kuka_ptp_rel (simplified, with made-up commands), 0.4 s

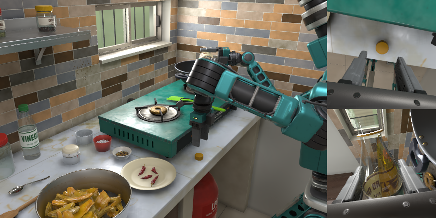R joints 40 24 4 97 62 -55 -118, 634 -256 1111, 87 50 0, 2 -4 -100, 63. L joints 113 23 -122 100 -71 65 66, 443 90 885, 0 0 -100, 0 -100 0, 54. Torso joints 138. Camera -8 992 1428, 52 -76 -39, -82 -57 1

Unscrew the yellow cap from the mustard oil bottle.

R: PTP_REL {A1 1.73, A2 0.59, A3 0.23, A4 -2.16, A5 0.57, A6 -0.45, A7 0.43}
R: GRIP(60.7)
